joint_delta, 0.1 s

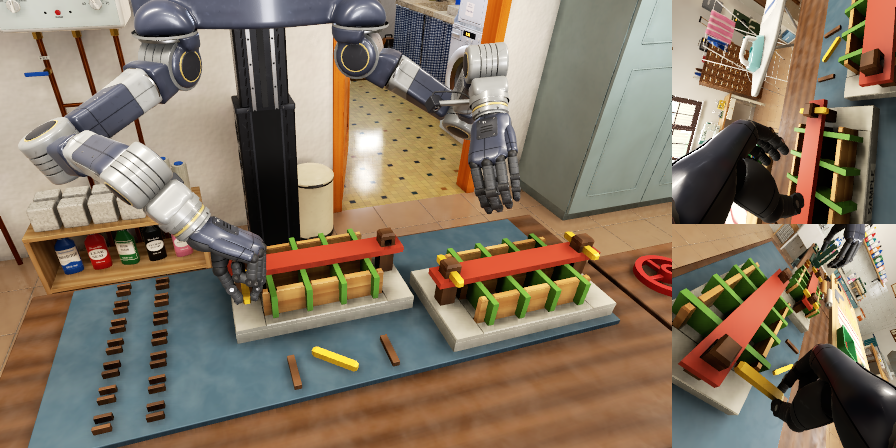R joints 40 74 -75 72 97 -69 -67, 582 -133 122, 24 1 -97, 4 100 2, 1, tips 15 36 124, 16 59 125, 7 45 65, -10 43 58, -22 41 52. L joints 61 65 -56 101 58 -83 -26, 538 316 204, 26 31 -91, -76 65 0, 52, tips 15 -14 124, 21 -80 126, 4 -80 125, -13 -80 122, -28 -83 109. Torso joints 577. Base. Camera 1119 -144 596, -80 23 -55, 28 96 1

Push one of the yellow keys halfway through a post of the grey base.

R517491500526498497503499t501506498i501494498m500500500r500500500l501500499 Lt500500500i500500500m500500500r500500500l500500500 B500500500
